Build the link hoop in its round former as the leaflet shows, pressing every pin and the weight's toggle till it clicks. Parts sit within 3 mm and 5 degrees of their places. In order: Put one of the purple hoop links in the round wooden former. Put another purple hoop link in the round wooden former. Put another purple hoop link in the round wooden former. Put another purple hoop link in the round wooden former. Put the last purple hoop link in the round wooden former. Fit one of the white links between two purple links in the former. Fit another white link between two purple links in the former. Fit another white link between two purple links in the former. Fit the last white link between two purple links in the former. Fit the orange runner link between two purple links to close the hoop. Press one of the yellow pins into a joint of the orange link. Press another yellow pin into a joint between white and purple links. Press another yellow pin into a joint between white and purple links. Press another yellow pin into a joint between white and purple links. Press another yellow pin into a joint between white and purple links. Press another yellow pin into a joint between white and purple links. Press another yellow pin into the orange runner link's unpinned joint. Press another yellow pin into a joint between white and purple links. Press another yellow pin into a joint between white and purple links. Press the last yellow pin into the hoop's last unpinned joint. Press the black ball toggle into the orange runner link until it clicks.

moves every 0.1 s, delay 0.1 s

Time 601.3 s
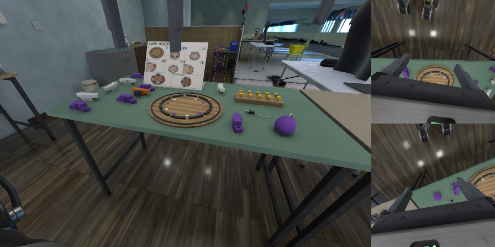C533 R556496298500600500410500545110e568465231 L482505318500600500410500545110e421475290 E527533

hold
R500498500 L500498500
R500492500e500492500 L500492500e500492500
R500485500e500484500 L500485500e500484500
R500478500e500479500 L500478500e500479500
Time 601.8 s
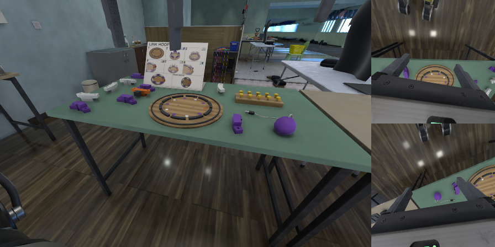C533 R556495298500600500410500544110e568466231 L482504318500600500410500545110e421476290 E527534

R500474500e499479502 L500474500e502477499
R500474500e499479502 L500474500e502477499
R500478500e499479501 L500478500e501479500
R500480500e500479500 L500480500e500480500
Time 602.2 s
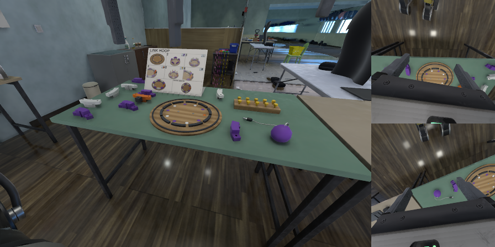C533 R556494298500600500410500545110e567466232 L482503318500600500410500545110e421476290 E527533

R500481500e500479500 L500481500e500480500
R500480500e501480500 L500480500e500479500
R500480500e501479500 L500479500e500479500
R500479500e500479500 L500479500e500479500
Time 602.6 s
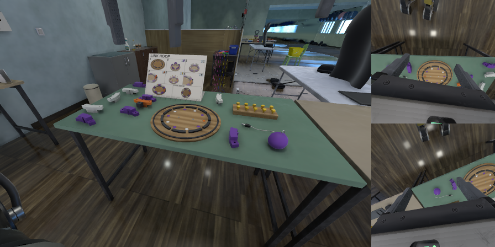C533 R556494298500600500410500544110e567466232 L482503318500600500410500545110e421476290 E527533

R500480500e500479499 L500480500e499480500
R500484500e501479498 L500485500e498481501
R500492500e502485498 L500492500e497488501
hold
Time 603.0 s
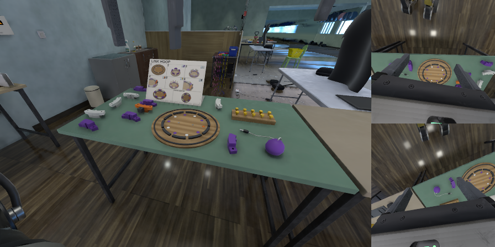C533 R556495298500600500410500545110e568466232 L482504318500600500410500545110e421476290 E527533

hold
L500500500
hold
R500500500
R505505498500502500500
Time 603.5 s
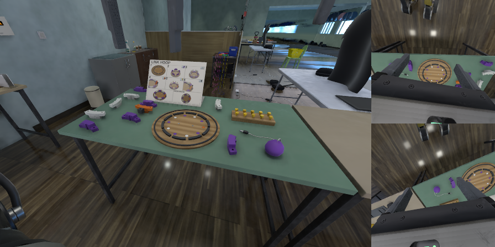C533 R556496298500600500410500545110e568465231 L482505318500600500410500545110e421475290 E527533

R513511496500506500493e517502493
R525520492500510500500e532506489
R535529489500514500495e543512486
R543536486500518500500e551519484
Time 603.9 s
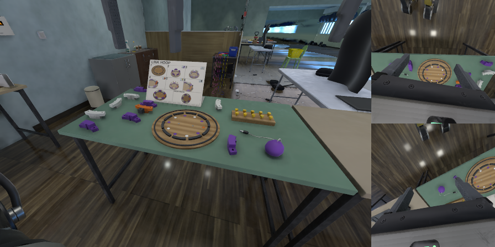C533 R564502296500600500416500554098e575466229 L482505318500600500410500545110e421475290 E527533

R547539485500520500495e553525483
R549541484500521500500e550529482
R549541484500521500494e543530480
R549541484500521500500e538531480
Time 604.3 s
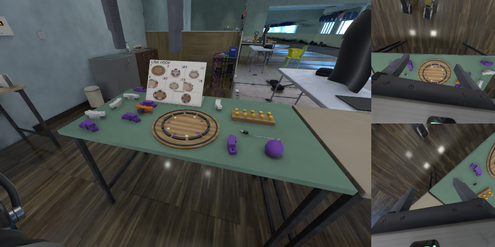C533 R586521289500600500438500579087e601480219 L482505318500600500410500545110e420475290 E527533

R549541484500521500495e533532480
R549542484500521500500e529533480
R549542484500521500494e526534481
R549541483499521500500e523535482
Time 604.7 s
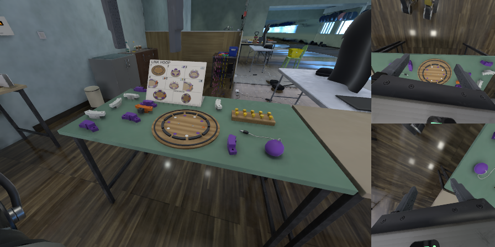C533 R605537283500600500462499593076e611490213 L482505318500600500410500545110e421475290 E527534

R549541483499521500495e519534482
R549542484500521499500e515533483
R549542484500521499494e512531485
R549541484500520500500e510530487
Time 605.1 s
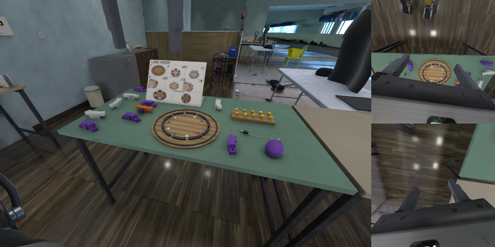C533 R626555276500600500493500600065e620504205 L482504318500600500410500544110e421475290 E527533

R548540485500520500497e508527491
R543536486500518499500e505519494
R536530488500515499500e503514497
R527523491500512499500e502510499
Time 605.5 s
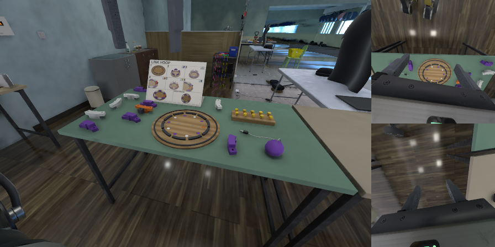C533 R645572269499600500521500598062e623516201 L482505318500600500410500545110e420475290 E527533

R520517494500509499500e502509501
R512509497e501504501
R504503499500502500497
R500500500500500500497
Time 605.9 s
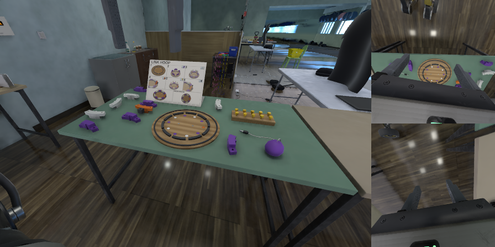C533 R653578267500600500531500595061e624519201 L482505318500600500410500545110e420475290 E527533

hold
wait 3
L499500501501500500500
L498499503502499499500
L497499505504499499500
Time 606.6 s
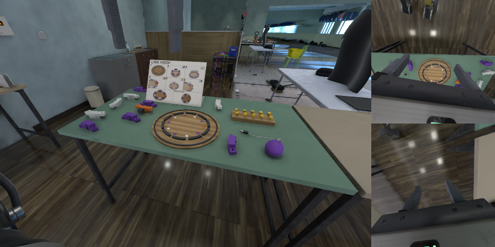C533 R652578267500600500531500595059e624519201 L482505318500600501410500545110e420475290 E527533

L495499507506499499500
L493498510507498498500e492500492
L491497512509498497500e490500490
L489496514511498498500e488501489
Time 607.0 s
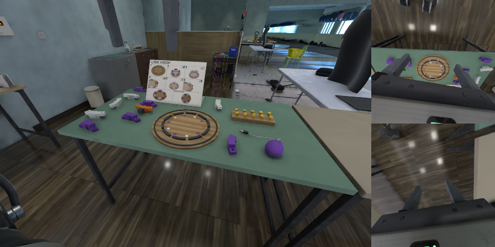C533 R652578267500600500531500595059e624519201 L480504321502600508410498543110e418476288 E527533

L487495517513498497500e486503489
L485494519515498497500e484504487
L483492520516498497500e482505486
L482490521518498497500e481507485
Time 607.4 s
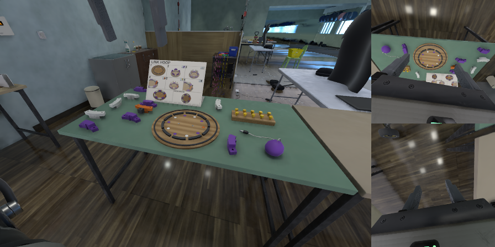C533 R652578267500600500531500595059e624519201 L474502329506595530408494539110e410477282 E527534

L480489522519499497500e480509484
L479487522520499497500e479511484
L478484521522500497500e478513484
L478482520523501498500e477516484
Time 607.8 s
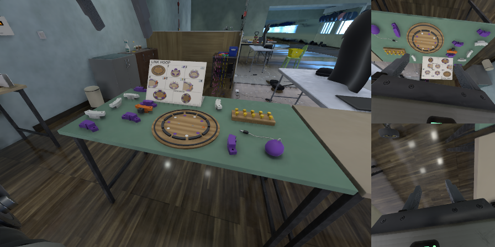C533 R652578267500600500531500595059e624519201 L466497337509585552407489535110e404480277 E527534

L478481519524502499500e478518485
L480479518525503499500e478520486
L482477515526504500500e479523488
L485475510526506501500e480525490
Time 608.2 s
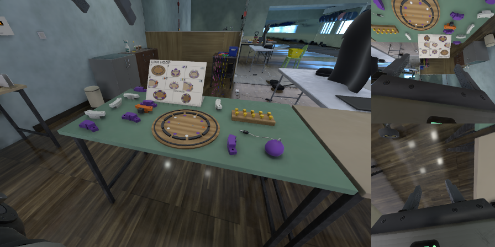C533 R652578267500600500531500595059e624519201 L457489346513561578408479532110e394488271 E527534

L490474506527507502500e481527491
L495473502528508503500e483528494
L500473496529509505500e485530497
L506471491530510506500e486530500
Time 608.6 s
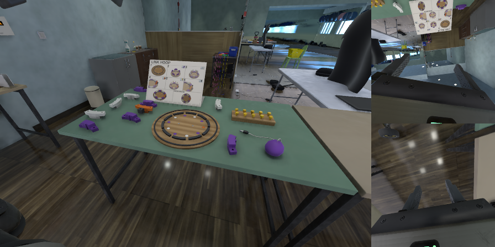C533 R652578267500600500531500595059e624519201 L453478349521527594412464530110e386499267 E527533

L509470489531511507500e489531505
L508468492533511509500e491532508
L506468495534510512500e495531513
L509470493535508514500
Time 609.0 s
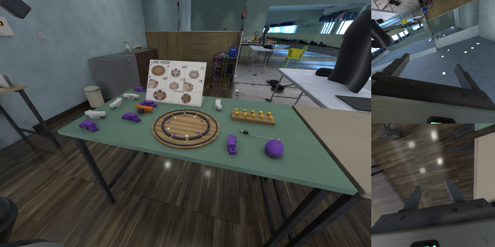C533 R652578267500600500531500595059e624519201 L455465345536486592421442522110e381512269 E527533

L515476491535507515500
L522484490533508514500
L528494490530510514500
L534506488528512516500
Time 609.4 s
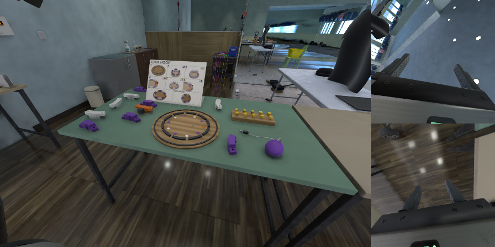C533 R652578267500600500531500595059e624519201 L461455341552453571437422495110e380523275 E527533

L539517485527513519500
L543529482526513522500
L545541481524514525500
L545552481522514527500
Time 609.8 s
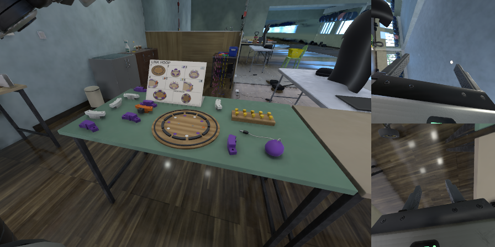C533 R652578267500600500531500595059e624519201 L477462335576449539457414472110e383528283 E527533

L542563482521514529500
L537571482520515531500
L530577484518515533500
L522581487516514534500e510504517
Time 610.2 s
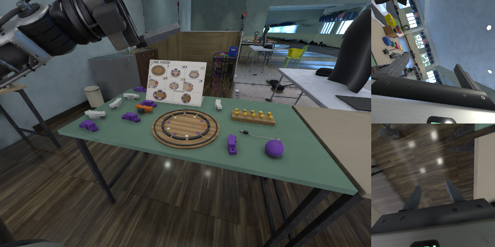C533 R652578267500600500531500595059e624519201 L497491326599484505489416448110e387530292 E527533

L512583491515512534500e510503515
L503582494514512534500
L494579497513511534500
L486574502512510534500
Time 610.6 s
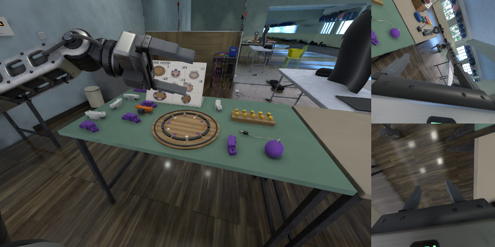C533 R652578267500600500531500595059e624519201 L502522323596528490513428432110e390533296 E527533

L478569505511509534500
L472561508509507532500
L468553509508506531500
L466545511508505529500
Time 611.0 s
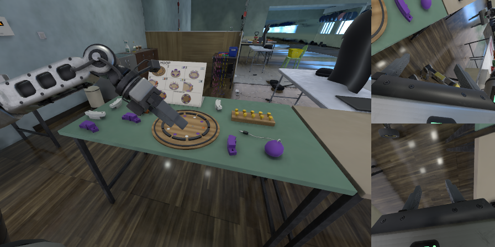C533 R652578267500600500531500595059e624519201 L493552325570571486533452419110e394535301 E527533

L465537512508504527500
Re499500500 L465530512507503525500e500459498
L467523511506503523500e500457498
L461522514506502524500e500461497
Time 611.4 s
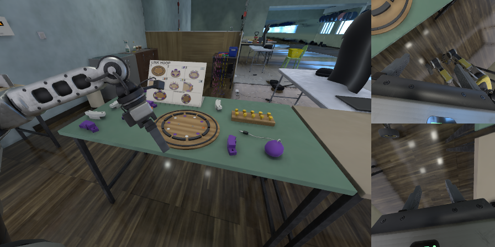C533 R652578267500600500531500595059e624520201 L481567329539592491541474413110e396534304 E527534

L453523516506500527500e500470497
L454518516506500525500e501478498
L465511512505500519500e501487499
L481505506503500511500e502495501
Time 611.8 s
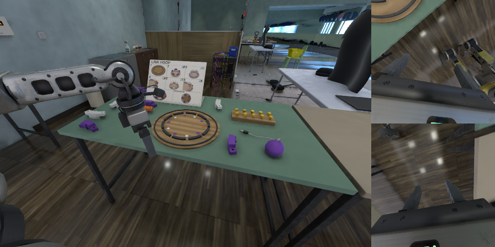C533 R652578267500600500531500595059e624519201 L468574333512599497544492411110e396524304 E527534

L490503503501500507500
L495502501
hold
L500500500
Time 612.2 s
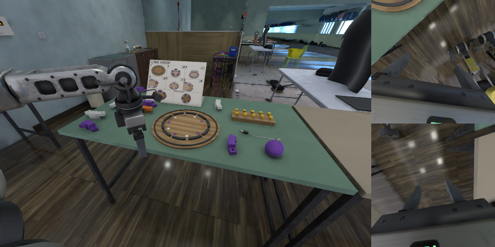C533 R652578267500600500531500595059e624519201 L462575335500600500545500411110e397522304 E527533

hold
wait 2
B500500504
B500500510
B500500518
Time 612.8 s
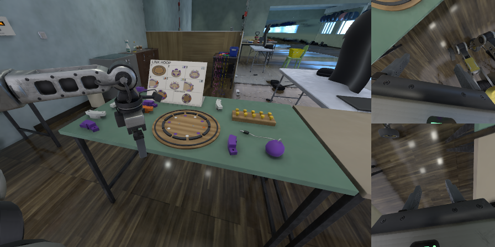C533 R652578267500600500531500595059e624519201 L462575335500600500545500411110e397522304 E527533

B500500524
R500500501 L499500500 B500500530
B500500536
B500500542
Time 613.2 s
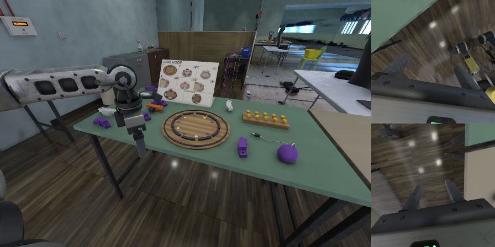C533 R652578267500600500531500595059e624519200 L462575335500600500545499411110e398523305 E527533

B500500548
B500500554
R499500501 L499500500 B500500559
B500500563
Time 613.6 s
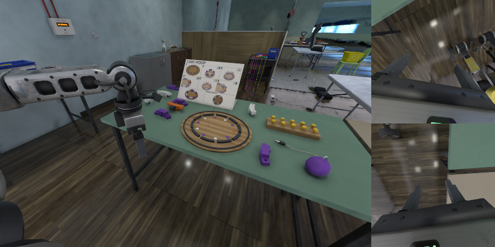C533 R652578267500600500531500595059e624519199 L461575335500600500545499411110e399523306 E527533

B500500567
B500500572
B500500575
B500500578
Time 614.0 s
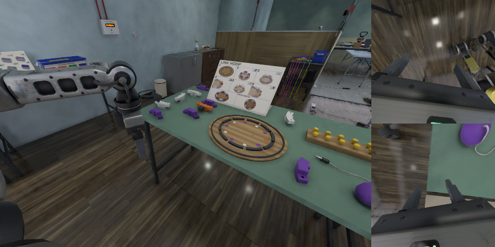C533 R652578268500600499531501595059e623519198 L461575335500600500545499411110e399523306 E527533

B500500581
R500499501 B500500583
B500500585
B500500586
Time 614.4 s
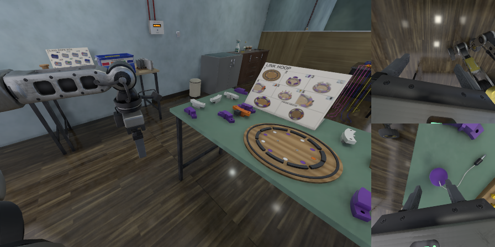C533 R652578268500600499531501595059e623519198 L461575335500600500545499411110e399523307 E527534

B500500587
B500500587
B500500586
B500500585
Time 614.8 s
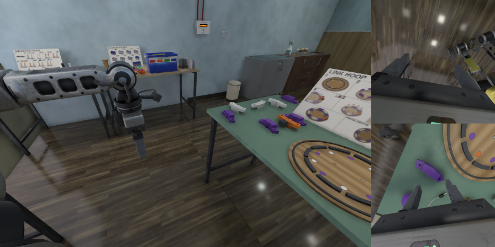C533 R652578268500600499531501595059e624519202 L461575335500600500545499411110e396523304 E527534

B500500584
B500500582
B500500579
B500500576
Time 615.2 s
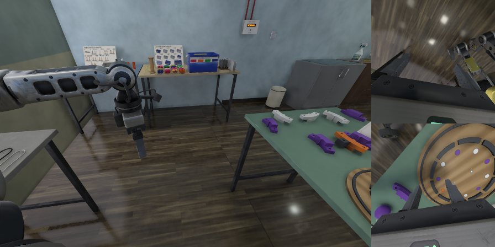C533 R652578268500600499531501595059e623519198 L461575335500600500545499411110e399523306 E527534

B500500573
R500500499 B500500570
B500500566
B500500561
